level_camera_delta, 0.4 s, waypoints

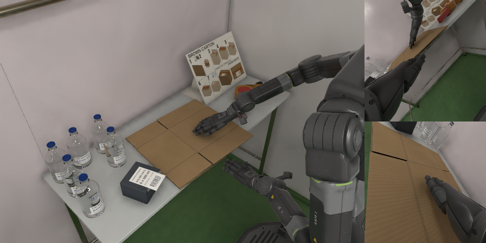R 146 952 1035, -5 100 1, -100 -5 1, 30, tips 55 104 74, 27 142 98, 4 155 100, -17 143 99, -40 123 85. L 231 977 777, -13 96 25, 45 28 -85, 29, tips 55 -104 74, 26 -142 100, 5 -154 102, -18 -145 97, -39 -123 85. Base. Camera 1705, -1 64 77, 100 2 0

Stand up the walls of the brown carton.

R516521496500498487485t500500500i500493507m504473523r502492508l500500499 L482510520500501500499t499500500i500498496m500501501r500500500l500500499 B500500500
